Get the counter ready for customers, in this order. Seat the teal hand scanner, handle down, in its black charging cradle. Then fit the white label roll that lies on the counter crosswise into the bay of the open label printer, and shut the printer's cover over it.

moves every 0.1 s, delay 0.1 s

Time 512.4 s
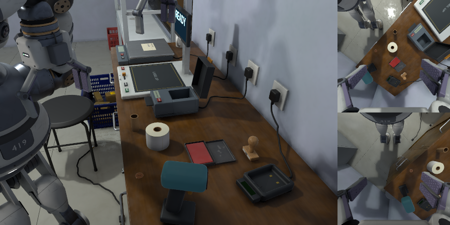C534 R441575373500600500553500585120e399534323 L491551432500600500553500584120e436526408

hold
L501501498500502501500
L504504494501506502500
L508507487502513503500
L512511480503519504500
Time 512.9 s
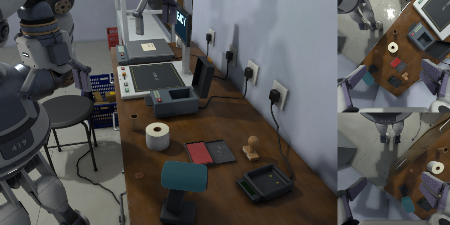C534 R441575373500600500553500585120e399534323 L492553429498600502560500580120e437527407

L515514473503526506500
L518518467503531508500
L519520464502534509500
L519521464501535509480
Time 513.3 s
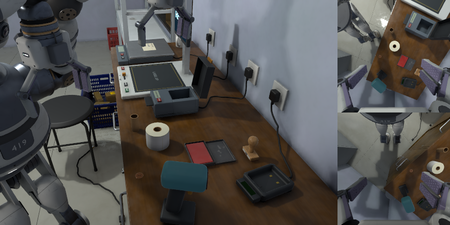C534 R441575373500600500553500585120e399534323 L498559417490599509586504550120e443530406

L517520464499536509500e520508505
L516520464498536508472e520507509
L515520465496536507500e520508509
L514521465495536507500e522512507
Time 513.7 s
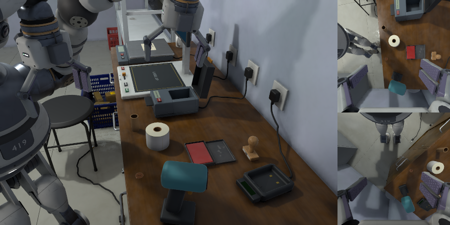C534 R441575373500600500553500585120e399535322 L504567403484597515599516504100e451534408

L512520465494536506500e521514504
L510521465493535505500e519517500
L509522465492536504500
L508521466491536503500
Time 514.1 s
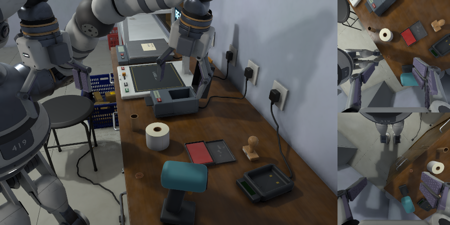C534 R441575373500600500553500585120e399534322 L508576389483597516587522456092e459541407

L506521467491536502500
L505521467491535501500
L503521467491535499500
L503522468491536498500
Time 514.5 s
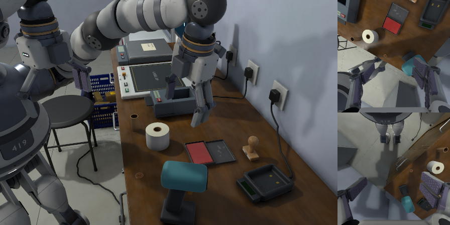C534 R441575373500600500553500585120e399534323 L509584376488599512555517418092e461547403

L501521468491536497500
L501520468491535497500
L501519470492533496500
L501517474493530496500
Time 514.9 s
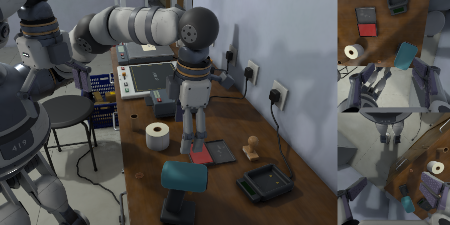C534 R441575373500600500553500585120e399534323 L509592364495600505510505401092e458547400

L500513480495523496500
L500509486496516497500e497495502
L501505492498509498500e500496505
Le501498504
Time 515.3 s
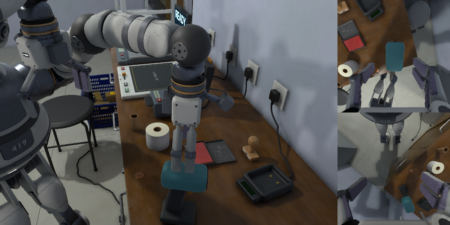C534 R441575373500600500553500585120e399534323 L509596357499600500485500401092e457546399

hold
hold
hold
hold
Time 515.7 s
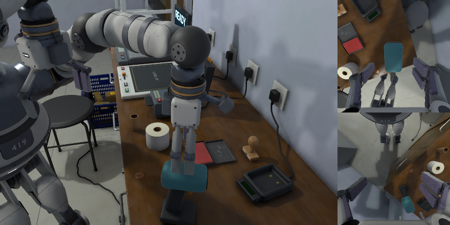C534 R441575373500600500553500585120e399534322 L509597357500600500485500401092e457546400

L500501500
L500506500
L500513500
L499524500e499497504
L499532500e502498505
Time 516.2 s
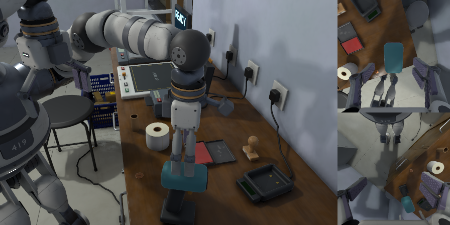C534 R441575373500600500553500585120e399534322 L509600357500600500485500401092e457545400

L499535500e503500505
L500530500e503502502
L500522500
L500513500499500499460
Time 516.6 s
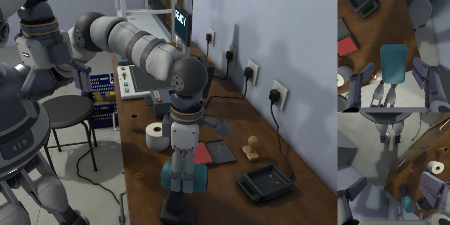C534 R441575373500600500553500585120e399534323 L509613357499600500485500401092e458546401

L500506500499500499460
L500501500500500500460
hold
L500500500500500500460
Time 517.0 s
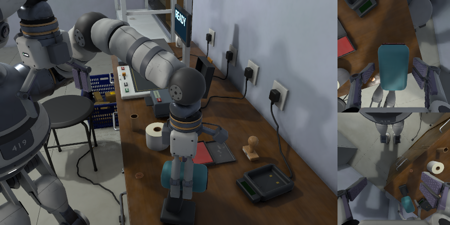C534 R441575373500600500553500585120e399534323 L509615357500600500485500401078e458546401

L500501500500500500460
L500500500500500500490
L500498500500500500490
L500494500500500500490
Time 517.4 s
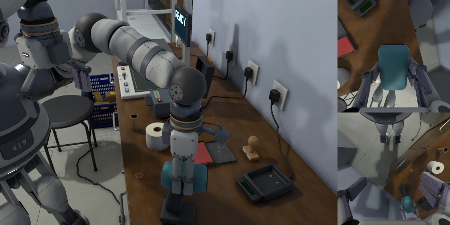C534 R441575373500600500553500585120e399534323 L509615357500600500485500401062e458546401

L502486501500498500500
L505478503500495500500
L511470507501489500500
L516465511502483500500
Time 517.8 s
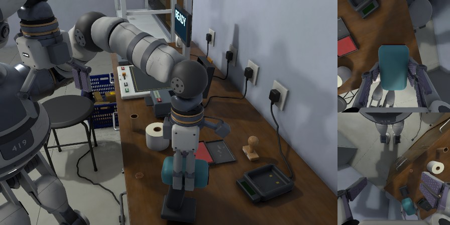C534 R441575373500600500553500585120e399534323 L510609358500600500489500401061e459546401

L519466513502476500500
L518472513502470499500
L514484512501465499500
L508497510501463499500
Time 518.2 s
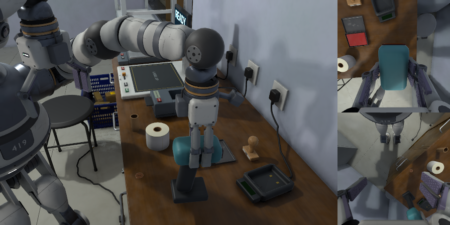C534 R441575373500600500553500585120e399534323 L517596363500600502524502403061e465554402

L501509508500463500500
L496517505499464499500
L492523504499464499500
L491526503499465499500
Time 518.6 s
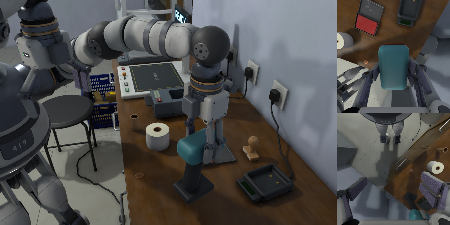C534 R441575373500600500553500585120e399534323 L517601365500600501568501427061e462547403

L492526502499470500500
L493525501499477500500
L495521500500485500500e492499494
L497515500500492500500e495501494
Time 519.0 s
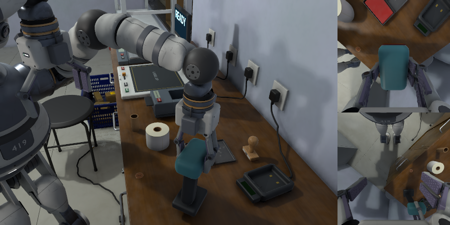C534 R441575373500600500553500585120e399534323 L515611366500600500591500458061e458544402

L499510500500497500500
L499506500
hold
hold
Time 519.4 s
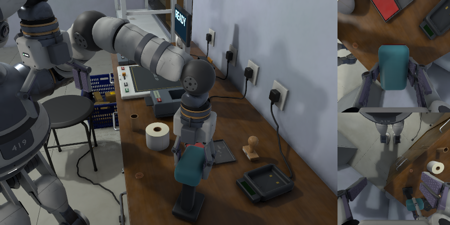C534 R441575373500600500553500585120e399534323 L514615366500600500593500462062e457545401

hold
L500502500500500501522
hold
hold
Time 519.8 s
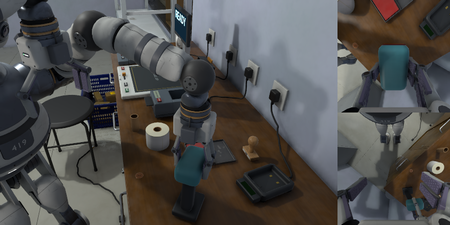C534 R441575373500600500553500585120e399534323 L514615366500600500592500462061e457545401

L500502500500500500500
L500500500
hold
L500499500498500501500
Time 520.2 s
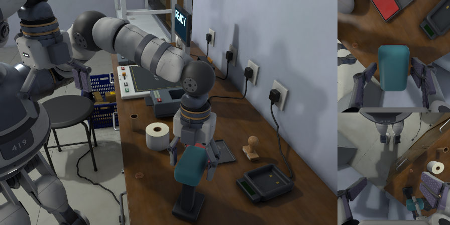C534 R441575373500600500553500585120e399534323 L514615366500600500592500462084e457545401

L500500500495500502500
L501501500490500504500
L500501501484500506500
L501501502478500508500
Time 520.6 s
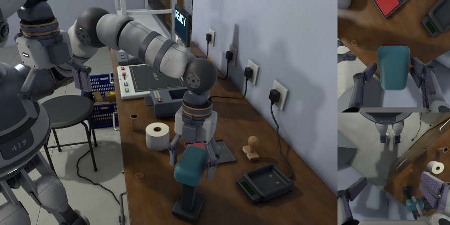C534 R441575373500600500553500585120e399534322 L514616366495599488592500462084e460543406

L501501502472500510500
L501501502469500511500
L501502502468500512500
L501501502471499511500
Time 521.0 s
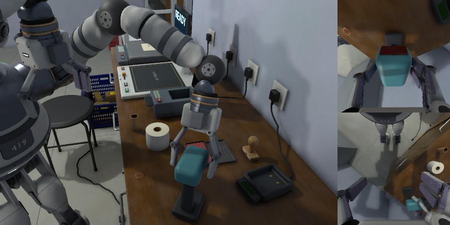C534 R441575373500600500553500585120e399534322 L514616367480585451592500462084e470543424

L501501502474499510500
L500500502479500507500e516518528
L500501502485500505500
L500500501491500503500
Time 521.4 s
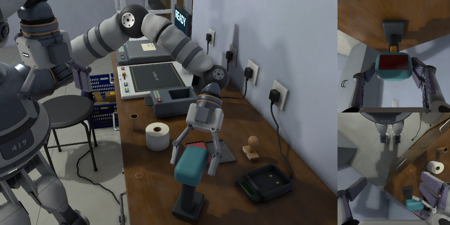C534 R441575373500600500553500585120e399534322 L514617368471564429592500462084e478550437

L500500500
hold
hold
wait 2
L500500500500501500460
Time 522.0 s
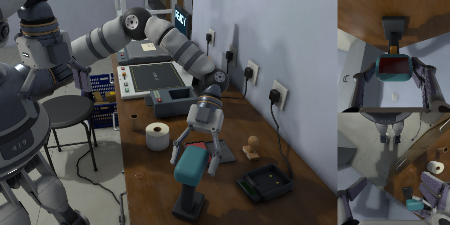C534 R441575373500600500553500585120e399534323 L514617368470562427593500462084e478551438

L500500500500501500460
L500500500500500500460
hold
hold
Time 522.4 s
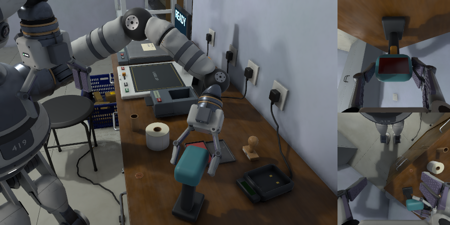C534 R441575373500600500553500585120e399534323 L514617368470562427592500462081e478551438

L500500500500500500460
L500500500500500500460
L500500500500500500490
L500499500500500500490
L500497500500500500490
L501493500
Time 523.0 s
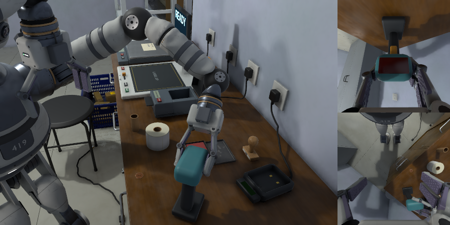C534 R441575373500600500553500585120e399534323 L514617368470562427592500462061e478551438

L503487500500498500500
L507482500499494500500
L515476500497487499500
L524473500495480499500
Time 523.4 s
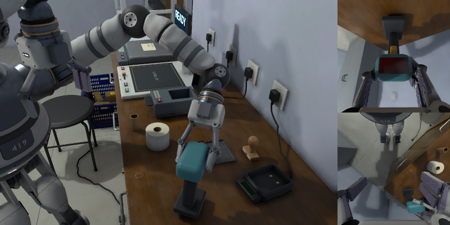C534 R441575373500600500553500585120e399534323 L516611367474561425594499467061e476547440

L533470500494473499500
L538471501493468500500
L541472502493464500500
L540475503493463501500
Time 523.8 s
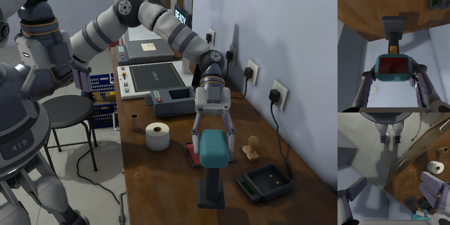C534 R441575373500600500553500585120e399534323 L530600367505554416600498504061e472541446

L539478504493462502500e487484501
L537481504494462503500e489487495
L535486506495462504500e491490490
L531492507497463504500
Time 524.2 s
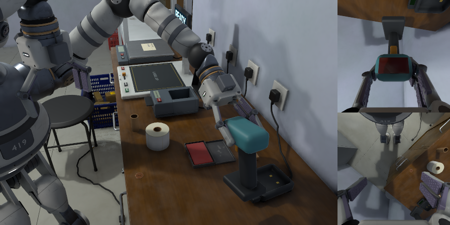C534 R441575373500600500553500585120e399534323 L545592368545548425585503553061e467536445

L527496508498463505500
L525500509499464506500
L522504509499466505500e487497445
L519505508501468504500e498507463
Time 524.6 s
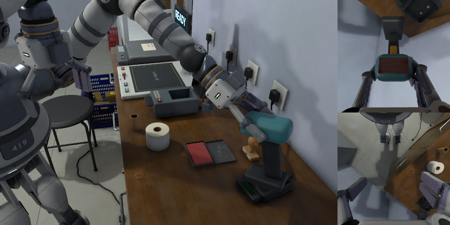C534 R441575373500600500553500585120e399534323 L556591371572552453549510587061e462533427

L515513511503467506500e508515474
L514516511503466506500e511523468
L513520511504465505500
L511523511505466504500
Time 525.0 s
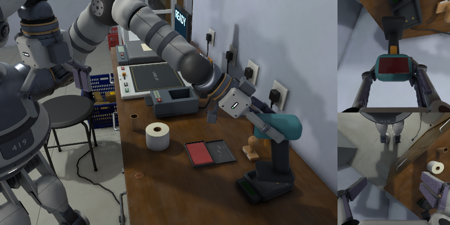C534 R441575373500600500553500585120e399534323 L562596375581558492504509600061e466541416

L509521510505470503500
L506520508504476503500
L504517505503484502500
L502512503502491500500
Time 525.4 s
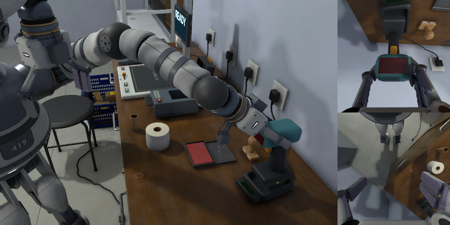C534 R441575373500600500553500585120e399534323 L566604379574562526466502594061e471560405

L501507502502495499500
L500503501
L500501499500500500500
hold
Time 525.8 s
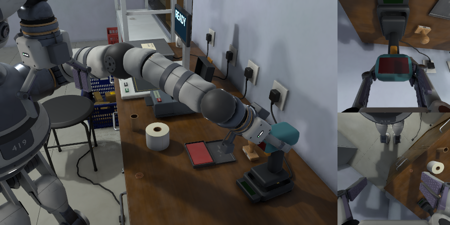C534 R441575373500600500553500585120e399534323 L566607380572561532460500592061e472564403

hold
hold
L500501500
L501503500
L501505500
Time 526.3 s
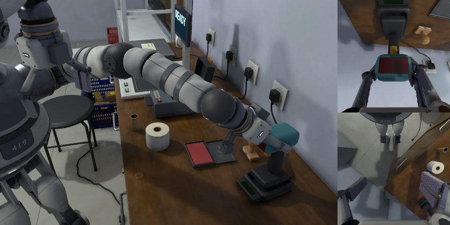C534 R441575373500600500553500585120e399534323 L566607380572562531460500592061e472564403

L501506500
L500506500501500499500
L500506500
L500506500
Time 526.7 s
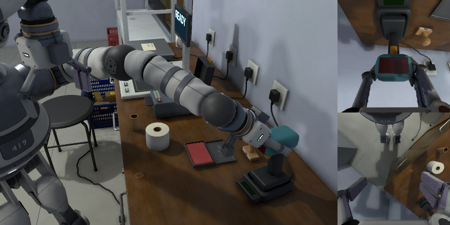C534 R441575373500600500553500585120e399534323 L567609380573561531460500592061e472566403

L500506500
L499506500
L499506500
L500505500
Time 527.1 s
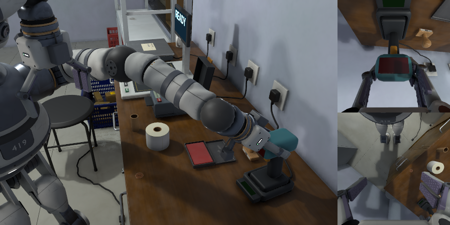C534 R441575373500600500553500585120e399534323 L566612380573561532460500592061e472566403

L500503500
L500502500
hold
hold
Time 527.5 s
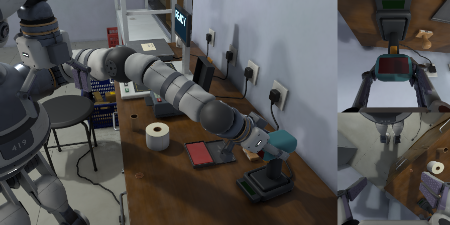C534 R441575373500600500553500585120e399534323 L566613380573561531460500592061e472566403

L500500500
hold
hold
hold
hold
hold
L500500500500500500530
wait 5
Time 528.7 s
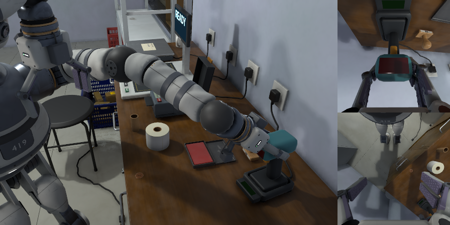C534 R441575373500600500553500585120e399534323 L566613380573561531460500592077e472566403

hold
hold
hold
L496497498
L491493496500500501500
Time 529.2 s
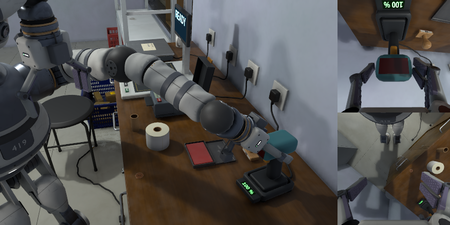C534 R441575373500600500553500585120e399534323 L566613380573561532460500592092e472566403

L484486492
L479481490
L476478489
L476480490500501501500
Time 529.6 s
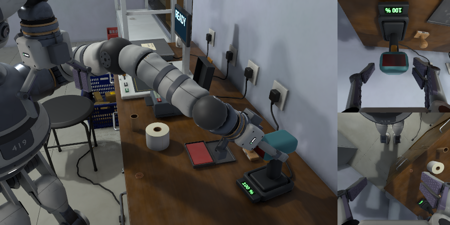C534 R441575373500600500553500585120e399534323 L560607377573561531461500592092e467557402

L482485492
L488490494
L494495497
hold
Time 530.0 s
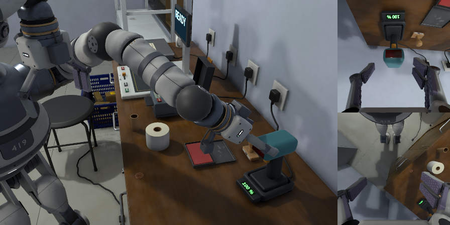C534 R441575373500600500553500585120e399534323 L553601374573562530462500592092e464551402

hold
hold
R500503499501496500500
R500506498502492499500
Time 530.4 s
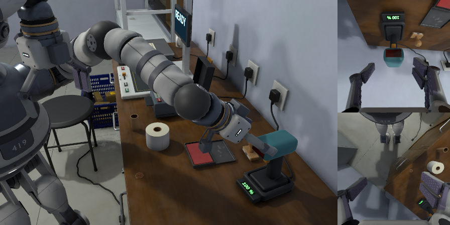C534 R441575373500600500552499586120e399535322 L553601374572562531461499592092e464551402

R501511496504486498500
R502515496507480496500
R505521498510475493500e503523471
R508525501512473489488e503530466
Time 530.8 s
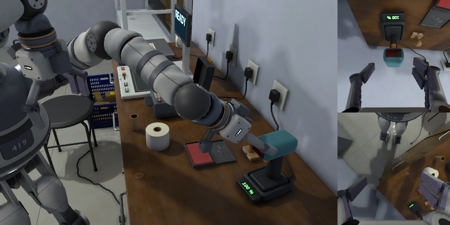C534 R442581371505599510528489595120e399540314 L553601374572562531461499592092e464551402

R512529506514473485500
R515530512514474482500
R520532518514476479500
R524533524514477477500e508540480
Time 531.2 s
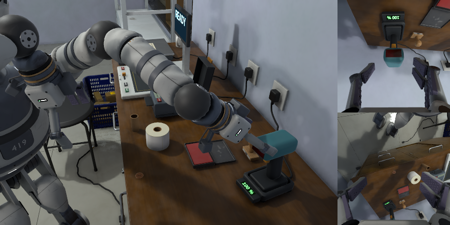C534 R448593375521593531488471595117e400553302 L553601374572562531461499592092e464551402

R527534529513478476500e511544487
R529536533512478475500e515545494
R531536536510478474500e517545501
R532537539509478475500e519547507
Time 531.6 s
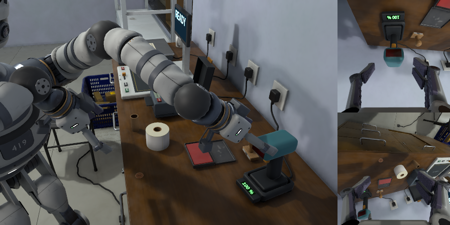C534 R460607387536577552450469581108e406571299 L553601374572562531461499592092e464551402

R533536540508478476500e520547513
R533536540507478477500e520547519
R532535539505479478500e519546524
R531533538505480480500e517543529
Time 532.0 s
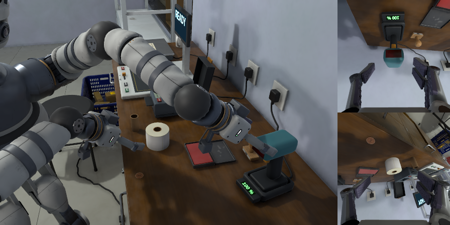C534 R473620403539560570421483558108e414589306 L553601374572562531461499592092e464551402

R527529533504483483500e514538530
R523524526503486487500e510533528
R516517518501491491500e506524522
R510511512501495494500e504515515
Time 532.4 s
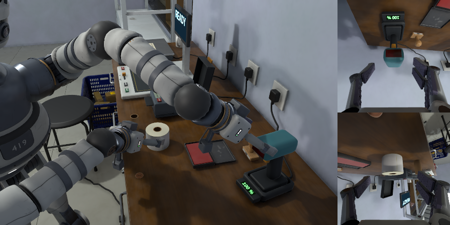C534 R483630413533551579408498540108e419602317 L553601374572562531461499592092e464551402

R505505506500498497500
hold
hold
hold
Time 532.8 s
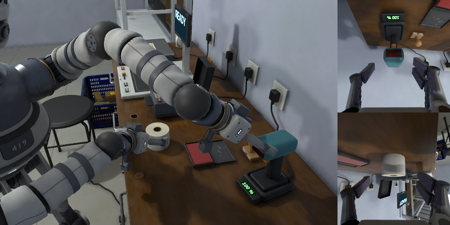C534 R484631415533550580408500538108e420604319 L553601374572562531461499592092e464551402

hold
R502503504
R504507510
R507513520
R510516526
